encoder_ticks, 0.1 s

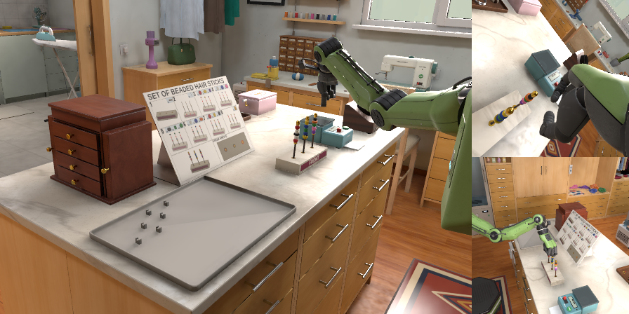R joints 56 51 57 -97 36, 494 -677 207, -11 -1 -99, 21 -98 -2, 10, tips 18 29 106, 18 65 107, 7 44 74, -10 41 66. Torso joints 711. Base. Camera 193 725 551, 38 -85 -36, -91 -42 4
2686,2632,2693,944,2459,10,18,29,106,18,65,107,7,44,74,-10,41,66,711,0,0,2048

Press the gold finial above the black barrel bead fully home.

2728,2630,2579,1061,2480,10,18,29,106,17,64,107,6,44,74,-10,40,65,711,0,0,2048
